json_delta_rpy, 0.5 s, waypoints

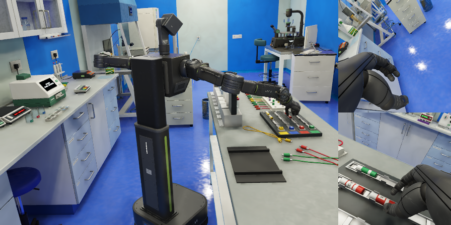R 347 -663 51, 32 27 -91, 64 -77 0, 9, tips 12 24 104, 13 55 105, 5 37 61, -8 34 55, -18 33 48. L 280 532 135, 0 1 -100, -67 -74 0, 36, tips 13 -15 105, 20 -64 105, 6 -64 105, -8 -34 55, -18 -33 50. Base. Camera -1220 -1184 614, 69 64 -32, 66 -75 -6

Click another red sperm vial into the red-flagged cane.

{"right": {"position": {"x": 8.6, "y": 6.6, "z": -1.0}, "rotation": {"roll": -0.1, "pitch": 0.1, "yaw": 0.0}, "grip": 0.00, "thumb": {"thumb_x": 0.1, "thumb_y": 8.5, "thumb_z": 0.0}, "index": {"index_x": 1.6, "index_y": -11.1, "index_z": 0.1}, "middle": {"middle_x": 0.5, "middle_y": 0.1, "middle_z": 1.8}, "ring": {"ring_x": 0.0, "ring_y": 0.0, "ring_z": 0.4}, "little": {"little_x": 0.2, "little_y": 0.0, "little_z": 1.6}}, "left": {"position": {"x": -0.3, "y": -0.3, "z": -0.2}, "rotation": {"roll": -0.4, "pitch": -0.4, "yaw": 0.0}, "thumb": {"thumb_x": -0.2, "thumb_y": -0.1, "thumb_z": 0.2}, "middle": {"middle_x": 0.0, "middle_y": -0.9, "middle_z": 0.2}, "ring": {"ring_x": 0.0, "ring_y": 0.0, "ring_z": 0.1}, "little": {"little_x": 0.1, "little_y": 0.0, "little_z": 0.0}}, "base": {"forward": 0.1, "left": 0.2, "turn_left": 0.0}}
